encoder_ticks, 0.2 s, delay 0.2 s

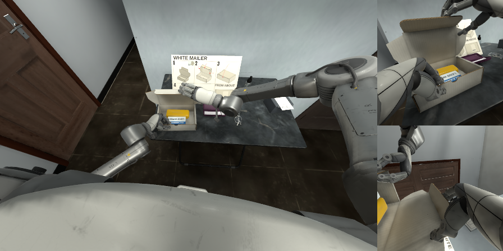R joints 79 36 -112 83 -100 -45 146, 624 89 210, 65 64 -42, -31 72 62, 86, tips 11 1 133, 24 104 135, 6 102 135, -11 103 131. L joints -7 38 -34 121 0 -37 65, 498 189 59, 24 -48 -85, -97 -6 -24, 0, tips 17 -43 134, 24 -57 136, 7 -54 135, -11 -51 131. Torso joints 766. Base. Camera 123 12 700, 52 8 -85, 16 -99 0
2947,2457,772,2989,906,1535,3709,86,11,1,133,24,104,135,6,102,135,-11,103,131,1971,2482,1656,3423,2052,1621,2787,0,17,-43,134,24,-57,136,7,-54,135,-11,-51,131,766,0,0,2048

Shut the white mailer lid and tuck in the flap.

2892,2527,838,3099,1044,1555,3538,85,10,0,133,25,99,136,6,103,135,-11,103,131,1971,2484,1655,3425,2052,1621,2786,0,16,-75,118,20,-33,124,6,-47,131,-11,-47,128,766,0,0,2048
